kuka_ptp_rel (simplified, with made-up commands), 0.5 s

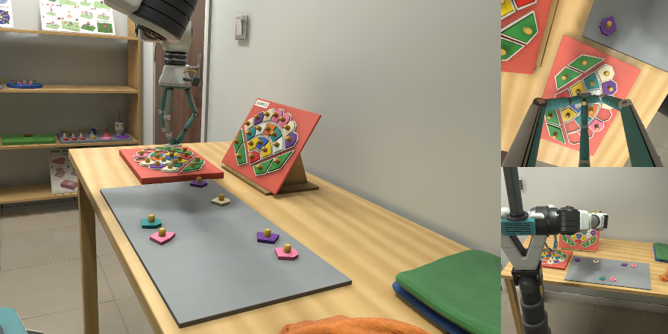R joints 64 31 -84 102 66 -88 -88, 543 -71 864, 0 0 -100, -93 36 0, 8, tips 0 -11 199, 8 5 199, -10 6 199. Torso joints 450. Base. Camera -68 -1098 1125, 63 73 -26, 76 -64 6

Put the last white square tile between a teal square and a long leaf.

PTP_REL {A1 1.60, A2 -11.81, A3 -2.94, A4 -10.82, A5 0.08, A6 1.39, A7 -13.95}
GRIP(0.0)
